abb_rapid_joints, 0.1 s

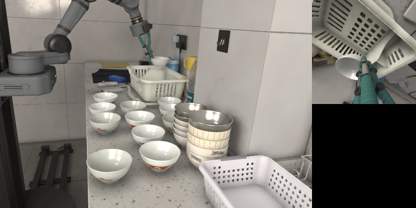R joints -41 22 25 82 -30 63 107, 655 204 208, 36 -7 -93, -91 17 -37, 6. Torso joints 717. Camera 301 -1156 394, 27 91 -31, 96 -27 5
MoveAbsJ [-40.7,22.4,25.2,82.2,-29.9,63.2,107.3], vmax, fine, tool0;
g_MoveTo 6.5;
Set_torso [716.6];

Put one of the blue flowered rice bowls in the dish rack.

MoveAbsJ [-41.0,22.2,25.9,81.6,-29.9,62.7,108.4], vmax, fine, tool0;
g_MoveTo 0.4;
